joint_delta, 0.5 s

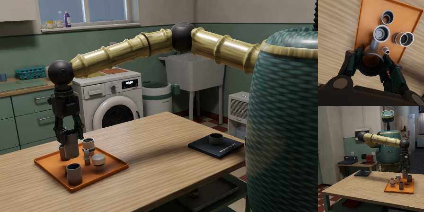R joints 105 13 72 80 107 79 -101, 818 98 148, 0 -1 -100, -28 -96 1, 55. Torso joints 616. Base. Camera -34 770 561, 54 -79 -29, -83 -55 -4

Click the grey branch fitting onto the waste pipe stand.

R572638481693513493718491 B500500500
